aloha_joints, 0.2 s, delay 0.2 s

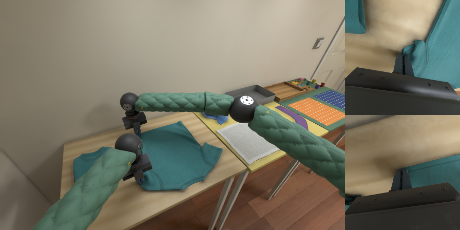R joints 100 4 -102 51 -78 91 -120, 992 71 854, -1 -7 -100, -26 -96 7, 3. L joints 111 47 -109 108 -75 80 -138, 749 207 854, -2 -7 -100, -25 -96 7, 3. Torso joints 449. Base. Camera 384 352 1464, 61 -52 -60, -65 -76 1
[1.932, 0.824, -1.902, 1.877, -1.313, 1.391, -2.409, 0.03, 1.739, 0.074, -1.774, 0.883, -1.363, 1.581, -2.093, 0.03, 0.449, 0.000, 0.000, 0.000]

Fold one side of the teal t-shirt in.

[1.939, 0.831, -1.896, 1.877, -1.307, 1.402, -2.414, 0.01, 1.742, 0.079, -1.773, 0.891, -1.362, 1.583, -2.090, 0.01, 0.449, 0.000, 0.000, -0.001]
